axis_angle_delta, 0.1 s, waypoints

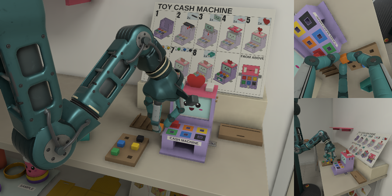R 404 72 90, 7 14 -99, -94 34 -2, 17, tips 0 -16 152, 16 9 151, -14 8 152. Base. Camera 31 -450 456, 49 77 -42, 85 -52 3

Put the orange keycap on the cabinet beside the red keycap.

position: 5.1 -0.4 0.1; rotation: 0.71 -0.63 -0.30 0.8; gripper: 0.3; thumb: 0.0 1.2 -0.6; index: -1.5 -0.8 -0.8; middle: 1.6 -1.0 -0.9
base: 0.0 0.0 0.0
